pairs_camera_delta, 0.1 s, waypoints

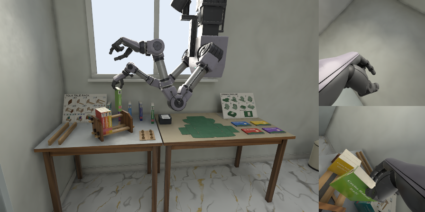R -357 -149 1458, -16 85 49, -89 8 -44, 21, tips 15 29 124, 22 65 125, 5 65 125, -12 43 55, -28 40 51. L -230 -258 855, -78 62 1, 62 77 15, 12, tips 15 -27 124, 22 -65 125, 5 -43 74, -11 -40 66, -27 -38 59. Base. Camera 1438, 2 -96 -28

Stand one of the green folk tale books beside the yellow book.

R: position x=-10 y=+21 z=-31 rotation rx=-0.1 ry=-4.3 rz=-0.8 grip=-15 thumb thumb_x=+3 thumb_y=+31 thumb_z=-13 index index_x=-1 index_y=-15 index_z=-5 middle middle_x=+0 middle_y=-16 middle_z=-7 ring ring_x=+0 ring_y=+0 ring_z=+0 little little_x=+0 little_y=+0 little_z=+0 | L: position x=+0 y=+0 z=+0 rotation rx=-0.3 ry=+0.0 rz=-0.3 grip=+1 index index_x=+0 index_y=+0 index_z=+1 middle middle_x=+0 middle_y=+0 middle_z=-1 ring ring_x=+0 ring_y=+0 ring_z=-1 little little_x=+0 little_y=+0 little_z=-1 | base forward=+0 left=+0 turn_left=+0.0
